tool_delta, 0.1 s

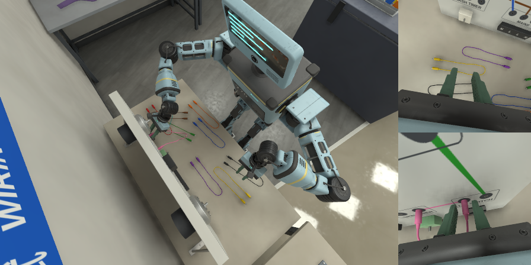R -284 982 390, -58 69 -42, -59 0 81, 30. L 194 878 137, -33 90 -28, -65 0 76, 30. Base. Camera 1133, -1 93 37, 100 1 0

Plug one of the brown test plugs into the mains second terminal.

R497501473501500499500 L500500500500500500500 B500500500
